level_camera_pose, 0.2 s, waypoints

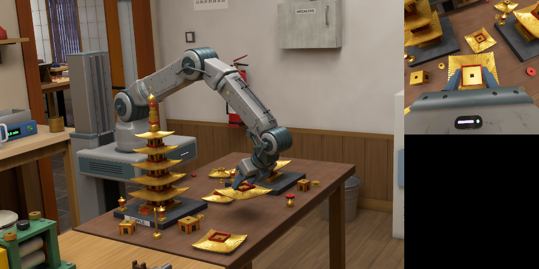R 93 526 1607, -40 71 57, 82 0 57, 51. Base. Camera 631, -1 22 98, 100 6 0
R523632652460571557582500557051 B500500500

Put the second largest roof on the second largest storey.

R527619664471571564591500541041
